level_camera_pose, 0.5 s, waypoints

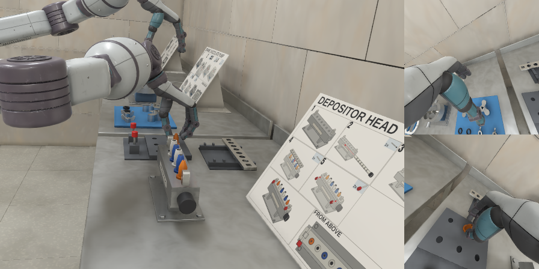R -49 341 1116, 0 100 0, 98 0 22, 23, tips 21 36 154, 34 80 155, 9 80 155. L -125 101 1351, 0 100 0, -85 0 -53, 119, tips 21 13 152, 30 -130 154, 6 -130 154. Camera 399, 3 29 96, 100 -9 0
R488585529500600500598500522023t500500500i500500500m500500500 L469525588500600500415500447119t500500500i500500500m500500500

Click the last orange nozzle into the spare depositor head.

R488589529500600500598500522022t500502500i500498500m500498500
